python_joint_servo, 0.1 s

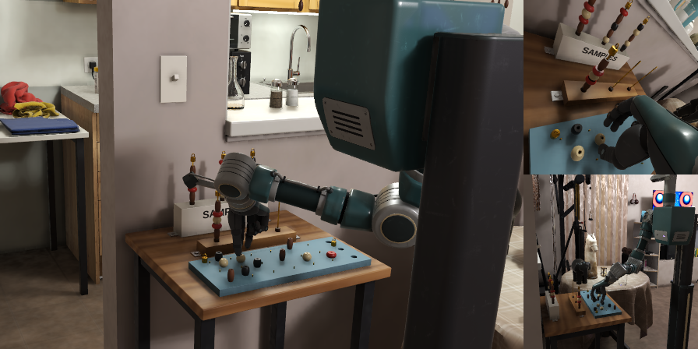R joints 20 1 -48 89 -25 -101 86, 494 10 56, 3 -4 -100, 71 -70 5, 27, tips 15 26 125, 24 68 125, 7 68 125, -10 40 66, -21 39 59. Torso joints 837. Base. Camera -636 640 574, 83 -49 -26, -50 -86 5
arm.servo_j([0.351, 0.018, -0.839, 1.546, -0.436, -1.766, 1.497])
arm.gripper.move(0.027)
arm.move_thumb(0.015, 0.026, 0.125)
arm.move_index(0.024, 0.068, 0.125)
arm.move_middle(0.007, 0.068, 0.125)
arm.move_ring(-0.010, 0.040, 0.066)
arm.move_little(-0.021, 0.039, 0.059)
torso.move(0.837)
base.move(0.000, 0.000, 0.000)

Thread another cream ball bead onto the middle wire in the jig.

arm.servo_j([0.340, 0.016, -0.840, 1.505, -0.442, -1.723, 1.520])
arm.move_middle(0.007, 0.067, 0.125)
